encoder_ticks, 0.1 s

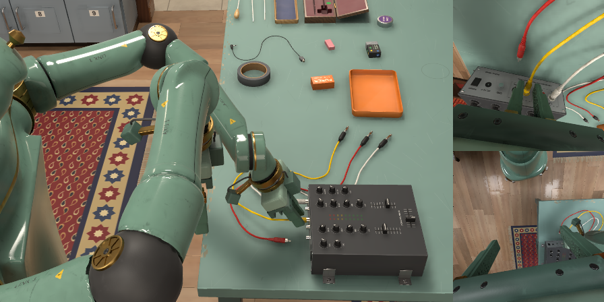R joints 133 19 -96 101 -93 108 -134, 410 -35 328, 0 0 -100, 0 100 0, 110. L joints 102 28 -117 89 79 -57 81, 618 131 54, 46 -10 -88, 19 98 -1, 17. Torso joints 284. Base. Camera 403 -680 1016, 7 73 -68, 99 -13 -5
3557,2262,955,3199,989,3280,520,110,3207,2363,721,3066,2950,1403,2966,17,284,0,0,2048

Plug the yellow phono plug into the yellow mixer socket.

3557,2262,955,3199,989,3280,520,110,3231,2371,728,3082,2978,1383,2962,29,284,0,0,2048
